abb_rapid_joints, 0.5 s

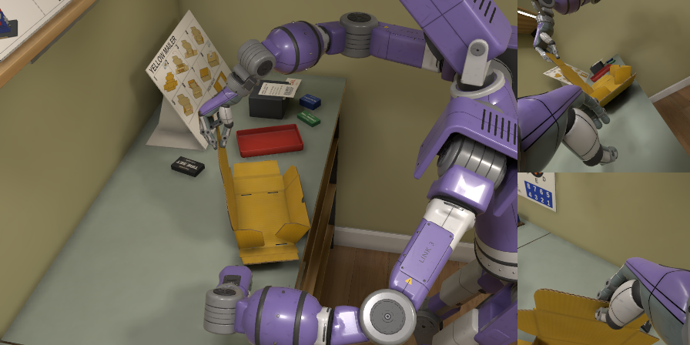R joints 113 18 -86 74 75 -61 53, 621 41 1066, -12 25 -96, 98 20 -7, 0, tips 14 37 124, 24 50 125, 7 52 126, -10 43 55. L joints 42 54 -14 73 111 -81 -85, 458 333 888, 8 -30 -95, -25 92 -32, 38, tips 15 -20 124, 24 -73 126, 6 -73 125, -10 -40 66. Torso joints 463. Base. Camera 95 1153 1921, 28 -74 -61, -94 -33 -4
T_ROB_R: MoveAbsJ [113.2,18.4,-86.2,74.2,74.7,-61.2,53.2], vmax, fine, tool0;
T_ROB_R: g_MoveTo 0.0;
T_ROB_R: Set_thumb [14.3,37.1,123.7];
T_ROB_R: Set_index [23.8,49.7,125.1];
T_ROB_R: Set_middle [7.4,52.2,126.3];
T_ROB_R: Set_ring [-10.2,42.9,55.5];
T_ROB_L: MoveAbsJ [42.4,54.2,-14.5,73.2,110.6,-81.1,-85.3], vmax, fine, tool0;
T_ROB_L: g_MoveTo 37.8;
T_ROB_L: Set_thumb [15.4,-20.3,124.4];
T_ROB_L: Set_index [23.6,-73.1,125.8];
T_ROB_L: Set_middle [6.2,-73.0,125.5];
T_ROB_L: Set_ring [-10.1,-40.3,66.3];
Set_torso [462.5];
Set_base [0.0,0.0,0.0];

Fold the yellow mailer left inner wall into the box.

T_ROB_R: MoveAbsJ [111.9,16.2,-82.5,66.5,84.0,-62.3,32.4], vmax, fine, tool0;
T_ROB_R: g_MoveTo 14.3;
T_ROB_R: Set_thumb [14.7,29.5,123.9];
T_ROB_R: Set_index [23.9,60.1,125.2];
T_ROB_R: Set_middle [7.0,62.2,125.4];
T_ROB_R: Set_ring [-10.2,41.9,59.0];
T_ROB_L: MoveAbsJ [46.8,53.6,-15.6,66.0,109.9,-86.2,-89.8], vmax, fine, tool0;
T_ROB_L: g_MoveTo 37.9;
T_ROB_L: Set_thumb [15.5,-20.6,124.4];
T_ROB_L: Set_middle [6.3,-73.1,125.5];
T_ROB_L: Set_ring [-10.1,-40.4,66.3];
Set_base [0.0,-0.1,0.0];
